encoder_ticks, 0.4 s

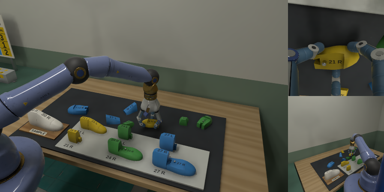R joints 33 66 -10 50 10 65 -107, 565 -378 35, 0 -1 -100, 40 92 0, 53, tips 0 -33 146, 29 15 146, -33 19 147. Torso joints 564. Base. Camera -279 -655 731, 80 29 -52, 34 -94 0
2419,2793,1933,2618,2162,2783,827,53,0,-33,146,29,15,146,-33,19,147,564,0,0,2048

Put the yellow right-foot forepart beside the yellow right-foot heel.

2421,2766,1933,2609,2157,2821,829,38,0,-29,145,22,14,145,-24,14,145,564,0,0,2048
